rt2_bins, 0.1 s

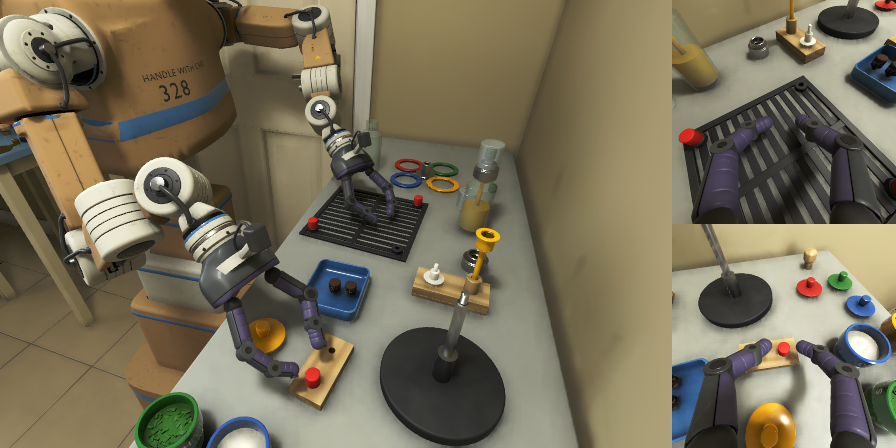R 498 -473 58, 73 -32 -61, -41 -91 0, 28, tips 0 -22 146, 0 22 146. L 542 -125 33, 62 -51 -60, -64 -77 -1, 26, tips 0 21 146, 0 -21 146. Camera 590 -701 398, -19 80 -56, 97 23 0

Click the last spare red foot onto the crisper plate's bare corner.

0 130 127 126 128 128 128 198 128 128 128 128 128 128 128 128 128 128 128 128 202 128 128 128 128 128 128
